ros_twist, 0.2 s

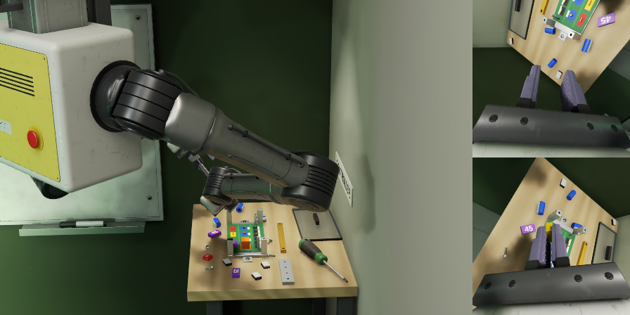R 477 49 115, 56 60 -57, 80 -19 57, 7. L 544 174 176, 38 -53 -76, -69 38 -61, 31. Base. Camera -758 -1237 884, 67 66 -34, 70 -72 -2

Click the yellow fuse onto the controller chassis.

right_twist: {linear: {x: 0.096, y: 0.010, z: 0.000}, angular: {x: -0.08, y: -0.51, z: 0.20}}
right_gripper: {position: 0.000}
left_twist: {linear: {x: -0.001, y: 0.000, z: -0.002}, angular: {x: 0.00, y: 0.00, z: 0.00}}
left_gripper: {position: 0.031}
cmd_vel: {linear: {x: 0.000, y: 0.000}, angular: {z: 0.00}}
